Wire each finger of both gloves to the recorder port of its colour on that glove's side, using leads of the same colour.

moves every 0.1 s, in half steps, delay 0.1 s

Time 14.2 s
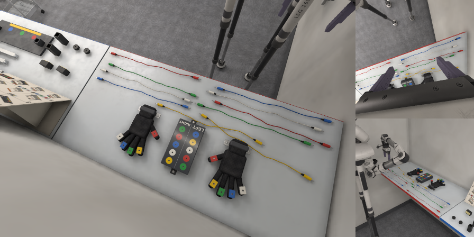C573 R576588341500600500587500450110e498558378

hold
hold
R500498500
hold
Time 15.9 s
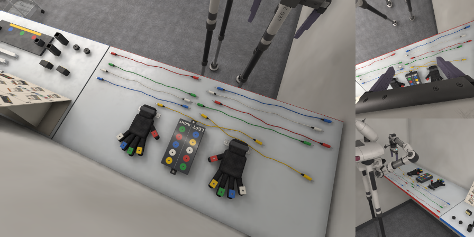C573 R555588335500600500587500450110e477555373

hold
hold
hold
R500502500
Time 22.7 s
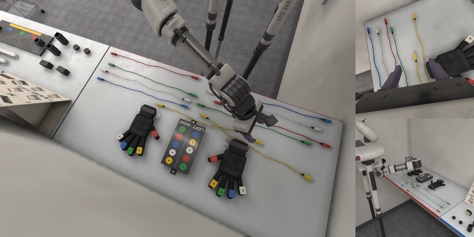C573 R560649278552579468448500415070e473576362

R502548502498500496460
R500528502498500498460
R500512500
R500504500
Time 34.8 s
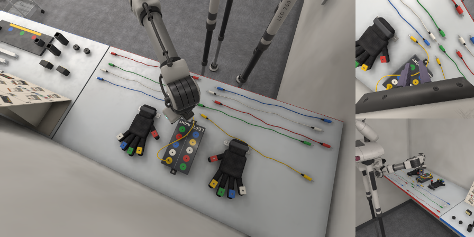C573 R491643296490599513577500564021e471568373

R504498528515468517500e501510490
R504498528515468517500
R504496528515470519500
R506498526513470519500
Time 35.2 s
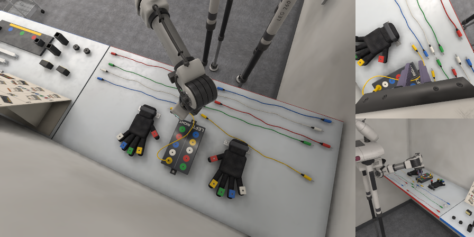C573 R492643302475595519561500579021e472568371

R507506524513470519500
R505512520511470519500
R503522516509470519500
R501530512507472518500
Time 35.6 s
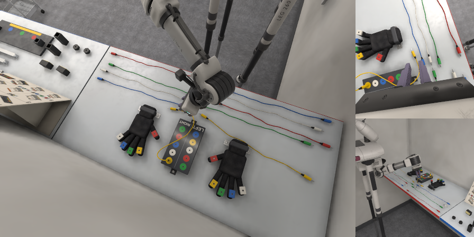C573 R493644307458588520543500590021e474565368

R502542506507472518500e510504473
R502550502505474518500e512510465
R500548500505476516500
R500540500503482512500
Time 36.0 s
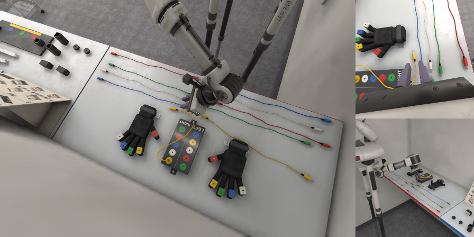C573 R493652308443581514524500597021e476566363

R500526498502488508500
R500514498
R500506500500498502500
hold
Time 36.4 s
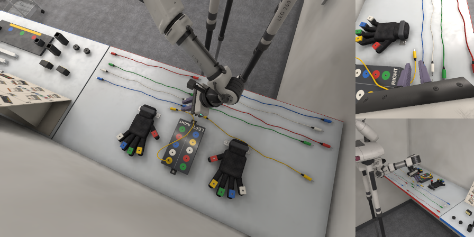C573 R494658308437577510515500599021e477569359

hold
hold
R484510503502504506500
R468520504501506512500
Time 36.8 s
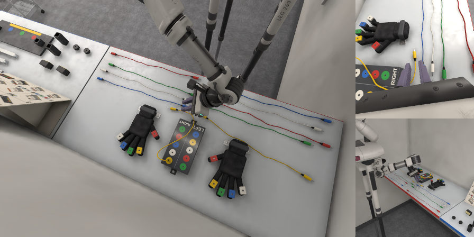C573 R493658308436576510515500599021e477569359

R455530507503508516500
R455532507503510518500
R464534506503508514500
R474532504502506508500e503518486
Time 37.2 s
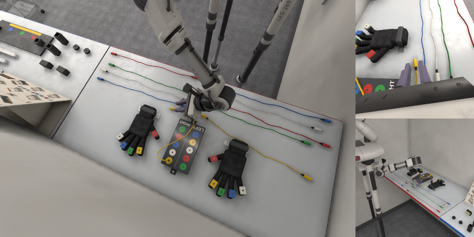C573 R485664310429568516521500598021e477573357

R482530505
R490526503500500502500
R496518502
hold
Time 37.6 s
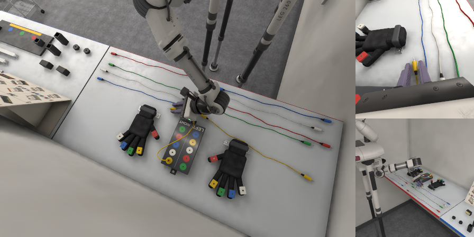C573 R482670310427566517523500597021e477577355

hold
R500504500500500498479
hold
hold
hold
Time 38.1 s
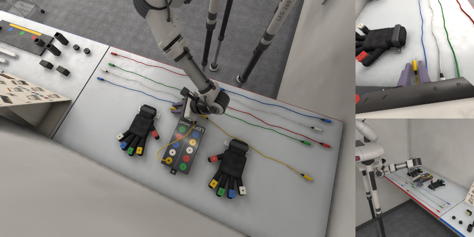C573 R482670310427567517523500597013e477577354

hold
hold
R500482502500506494500
R500458500497514486500
R496432496493522480500
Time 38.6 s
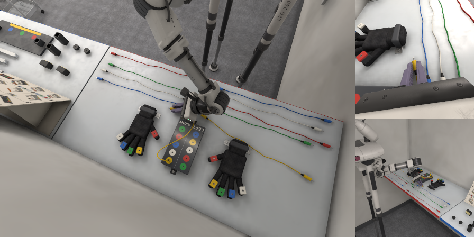C573 R482669310428567518524500597011e476576355

R495422492491526477500
R489420483491530477500e496460538
R485426475491532479500
R480432463491534481500
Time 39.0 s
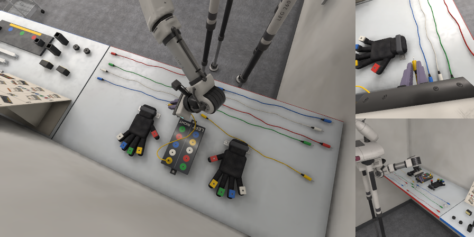C573 R481654308443578525540500592011e474569364

R475438454491534483500
R471444446489534485500
R467448442489534489500e509500479
R468450440489536489500e514500469
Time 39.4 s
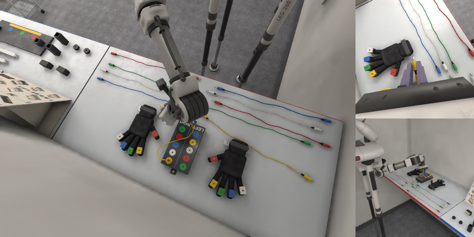C573 R476641300460586531561499579011e474567365

R468450440489536491500e516502465
R468450440487536491500e518504463
R468450440487536491500
R466450440484536493500
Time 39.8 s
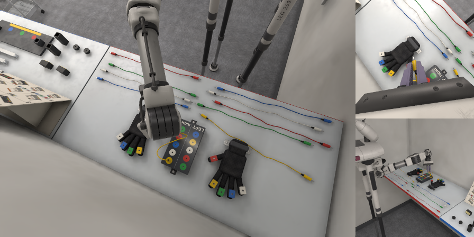C573 R469631287475591532579500562011e478567358

R468450438484536493500
R468450438484534495500
R468452440482534495500
R467462446480532495500
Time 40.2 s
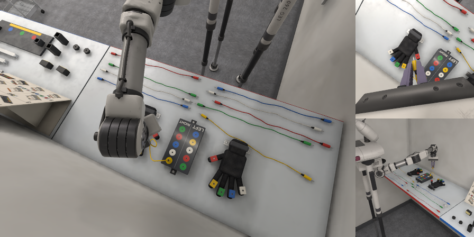C573 R463620275489596527592499540011e483570348

R469472452476532495500
R472488460472528496500
R474500468468524496500e481498519
R475518478466520496500e459498550
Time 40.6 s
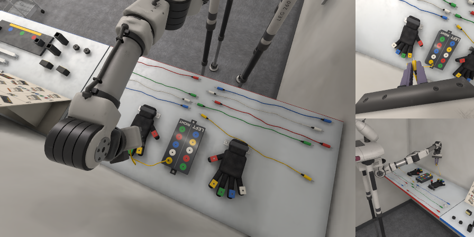C573 R457615265498599513598500519011e489572341

R477528485464516496500
R482540493462512498500
R484546497460510498500
R486550501460508498500
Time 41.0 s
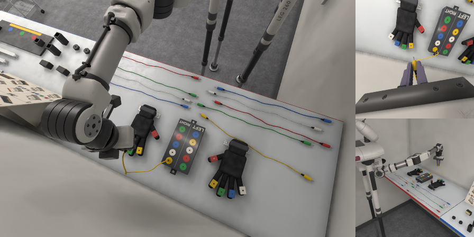C573 R452619261500599489600500506011e479573353

R486548499460508498500
R486550499462508500500e461534584
R486550499462508500500
R488554503462510502500
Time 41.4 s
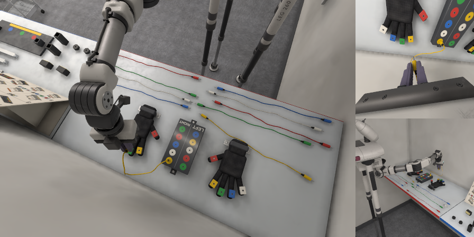C573 R449629261500593462600500500011e468579371

R492560505462514502500
R499568510466518502500
R505574512472520502500e489536553
R507566508482514503500e494528530
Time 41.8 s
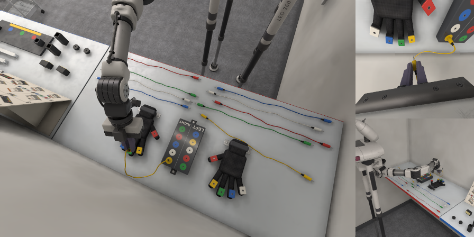C573 R447641262494580440599500490011e463589386

R506550504492506502500e497522510
R502530502e500512504
R500516502
R500506500500500500500
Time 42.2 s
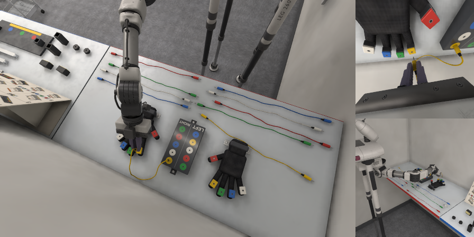C573 R448651263489575434599500483011e463593390

hold
hold
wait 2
R498504502
R496510502
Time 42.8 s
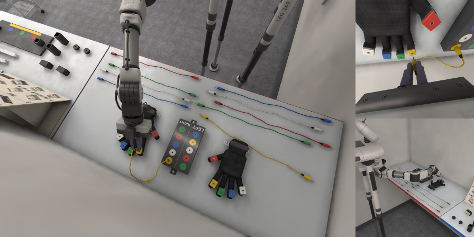C573 R448652263489575434599500483011e463594390

R496512502
R500510500
R502512500
R502518500
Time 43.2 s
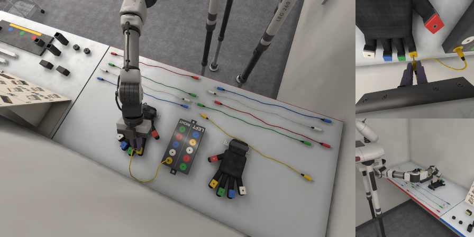C573 R448654264489575434599500483011e463595390

R500526500
R500530500
R500536500500500500500
R500538500
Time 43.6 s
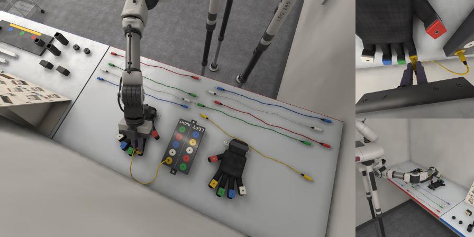C573 R448657264488574433599500483011e463598390

R500536500
hold
R500518500e501496490
R500508500e500488492
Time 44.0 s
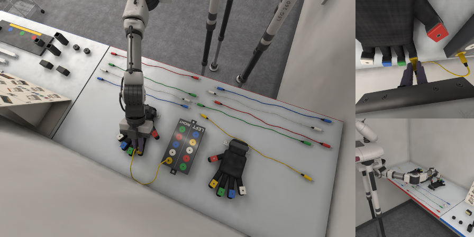C573 R448658264488572432599500483011e462599391

R500506500
hold
hold
R500506500502500498510
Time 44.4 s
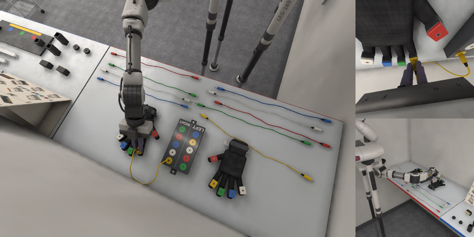C573 R448658264488574433599500483011e463598391

hold
hold
R500504500502500500500
R502496502
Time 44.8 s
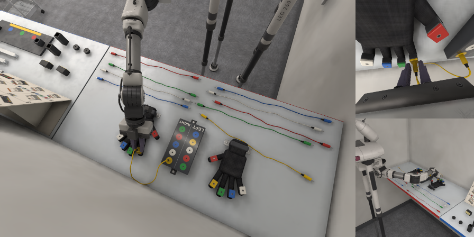C573 R448659264489574434599500483021e463598390

R503476514504496500500
R504456530510492499500
R511434547516484497500
R523426557522480497500
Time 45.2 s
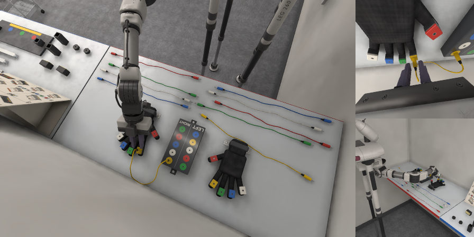C573 R448653268492577437599500487021e462595392

R541440557526476498500e503444516
R553464549530474500500e504452500
R562486540532472500500e505464484
R566498534532472502500e505470476
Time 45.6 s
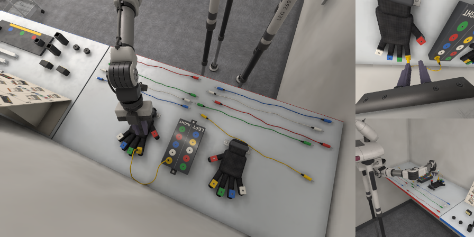C573 R457643278501587452600501504021e463585397

R570502532532472502500e508468472
R568500532530472504500e508468470
R568500534530472506500e510466469
R566500532530472508500
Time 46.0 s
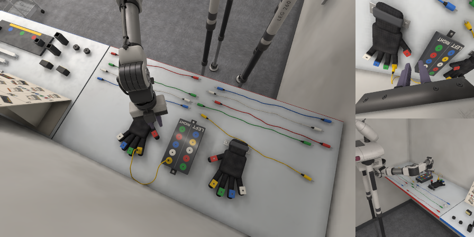C573 R471643285507596472597500524021e464579392

R566500532529474510500
R566500532529474510500
R568500532529474512500e517468457
R568500530529472514500
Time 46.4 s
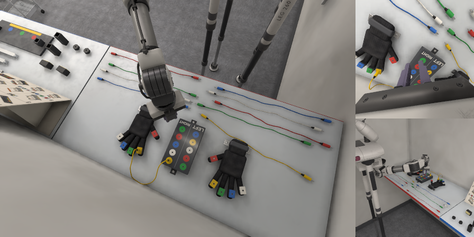C573 R484643292503600493591500542021e467572385

R568500530527472514500e515490451
R568500530527474516500e513502451
R566500530525474518500e517494449
R566500530525472518500e526480443
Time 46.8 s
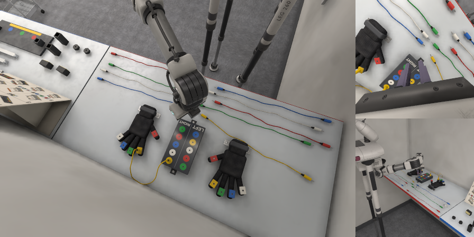C573 R498643298491599512581500558021e470569375

R566500530523472519500
R566500530523474521500
R564504528521474521500
R559508526521474521500
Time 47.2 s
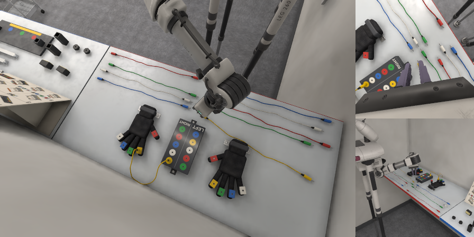C573 R512643305474594524569501573021e476565363

R551518521519474521500e544494433
R541528517517476521500e546504431
R525546510515478521500e542516434
R514558505513478521500
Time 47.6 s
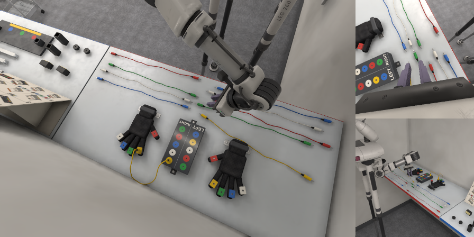C573 R522648309455585529555500584021e485564349

R506556502511482517500
R502542500507488512500
R498526500504494506500
R500514498502496504500
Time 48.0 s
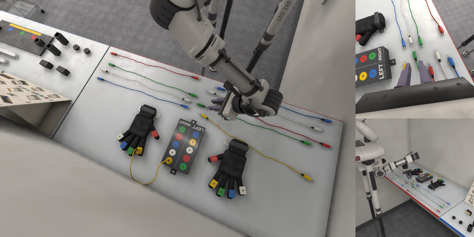C573 R523658309443577529545500589021e491570339

R500506500
hold
hold
hold
R486506507502498504500
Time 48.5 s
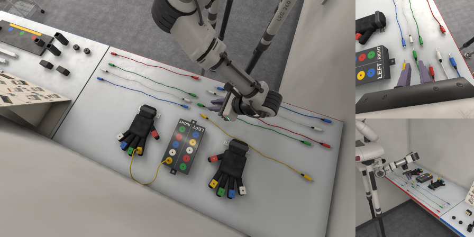C573 R523659309442576529544500590021e492572338

R471516516505494510500
R461524522507492514500e504506494
R463528522507492516500
R469528518505496512500
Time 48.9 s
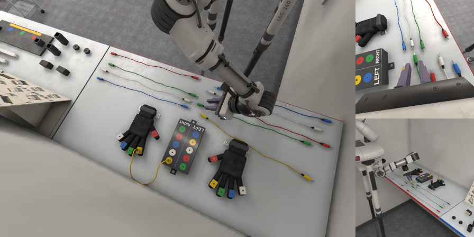C573 R518662312437572529541500591021e491573338

R477530513504498508500
R484528507
R492526504
R496516502
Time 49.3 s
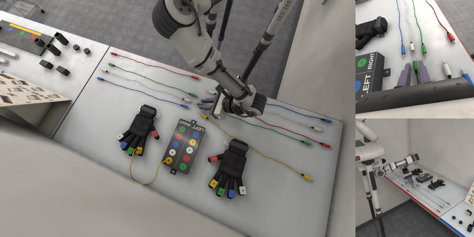C573 R513668315431567529539500592021e492576336

hold
hold
R500502500500500500479
hold
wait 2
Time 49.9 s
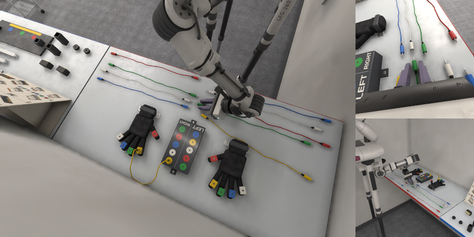C573 R512670315431566529539500592021e491577336

hold
hold
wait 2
R500478500496504492500
R500454500493512486500e478460537
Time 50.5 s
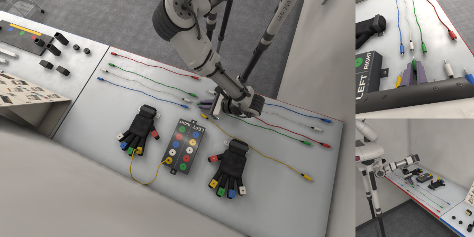C573 R512670315431566529539500592011e491577336

R498432496489518479500e471444554
R496428492487522477500
R493434484485524475500
R491446475484526475500
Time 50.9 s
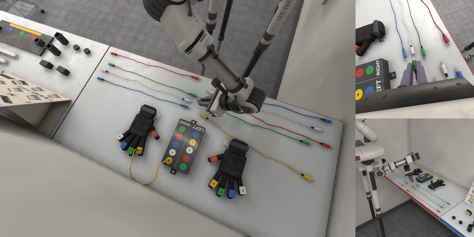C573 R512658314444577531549501587011e486568346

R490460467484526475500
R487472457482524475500
R485482451481524477500e480504531
R483488447479524479500e482508527
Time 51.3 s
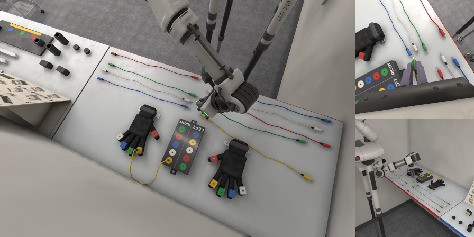C573 R510649307464588529563500577011e479565356

R483490445477524479500e483512523
R483492447477526481500
R481490445475526480500
R483492445475524482500
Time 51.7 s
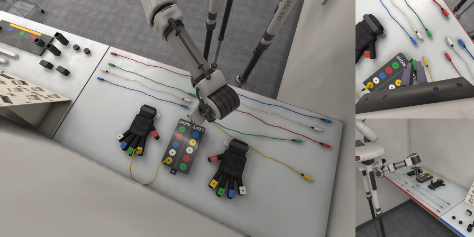C573 R507647296482596520576500565011e476567361

R483490445475524482500
R483490445473524484500e489516515
R483490445473524486500e489512517
R483490445473524486500e489514517
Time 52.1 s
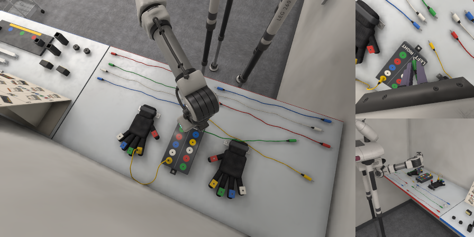C573 R503644285497600505586500551011e473572365

R483492443471526488500
R483492443471526488500
R485490443471524490500
R483490445470524492500e493512510
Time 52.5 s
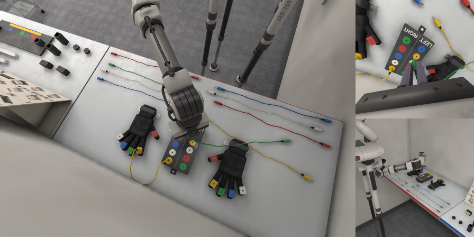C573 R500642274505599485594500534011e471575368

R483488443470524494500e493512512
R483488443468524494500e496510506
R485490443468524494500
R483492445468524496500
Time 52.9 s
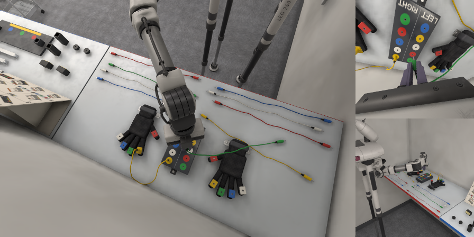C573 R496640262506593464598500518011e469578369

R485498447468524498500
R485510453470526500500e498512500
R490534465470524502500e496520502
R495552480472522502500e494532504
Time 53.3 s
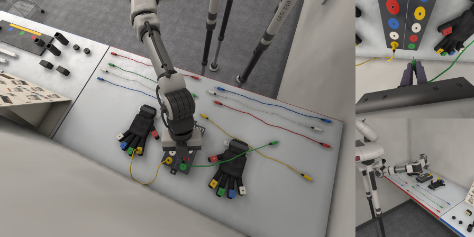C573 R493640251500583445600500500011e469581370

R500558492482514501500e494540502
R502548498492506500500e496534500
R500530498e498520500
R500516500498500500500e500508498
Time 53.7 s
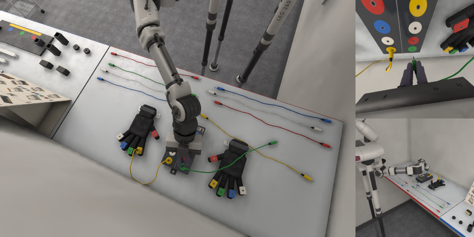C573 R493650248493575434599500489011e468588370

Re500502500
hold
hold
hold
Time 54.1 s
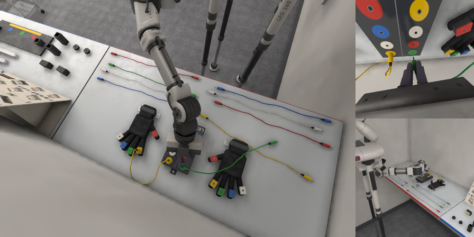C573 R493652248493575434599500489011e467589370

hold
R500508500
R500516500
R500516500
R500512500
R500514500
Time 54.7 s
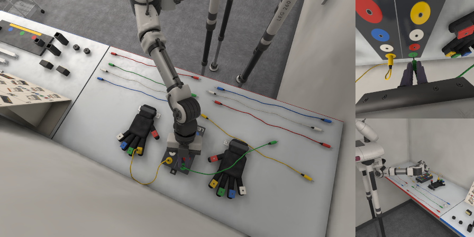C573 R493654248493575434599500489011e467590370

R500518500
R500524500
R500530500
R502536500
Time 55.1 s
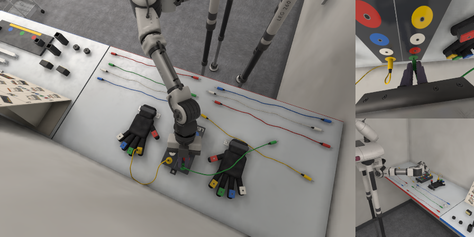C573 R493657248492574433599500489011e467593370

R502538502
R502538500
R502528502
R502518502
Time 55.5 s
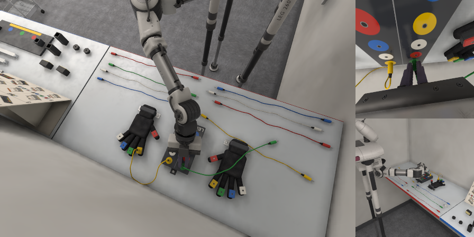C573 R492659248492572432599501489011e467596370

R502508502e502486494
R502506502e502482494
Re502490494
hold
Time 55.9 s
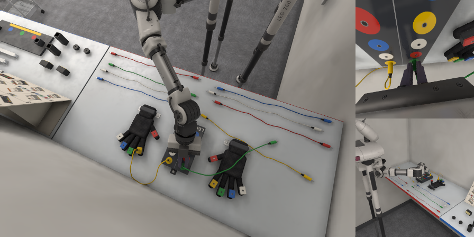C573 R492659248492574433599500489011e467594370

hold
R502504502502500500510
hold
hold
